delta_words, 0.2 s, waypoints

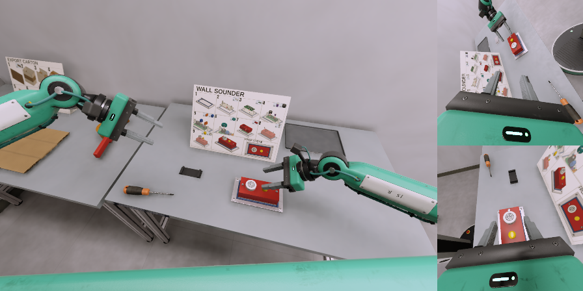R 171 550 326, -75 64 17, 23 0 97, 60. L -185 354 358, 77 64 4, -52 66 -53, 46. Base. Head -2 49. Camera 679, 0 75 66, 100 0 0

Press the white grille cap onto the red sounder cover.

R right 45 up 21 near 6 tipaway 0 L right 0 B500500500 E500500
